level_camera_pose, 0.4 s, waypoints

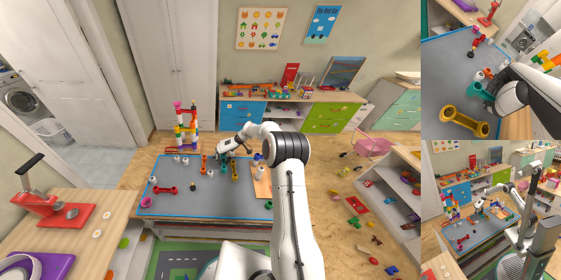R 89 762 612, 0 100 1, -100 0 3, 17, tips 22 47 176, 33 85 178, 9 85 178, -14 58 81, -31 58 73. Base. Camera 1633, 0 68 74, 100 0 0
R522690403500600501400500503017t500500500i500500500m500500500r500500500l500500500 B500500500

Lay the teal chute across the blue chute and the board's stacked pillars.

R542679400500600500400500503003t501512497i499495498m500495498r499502499l500501499
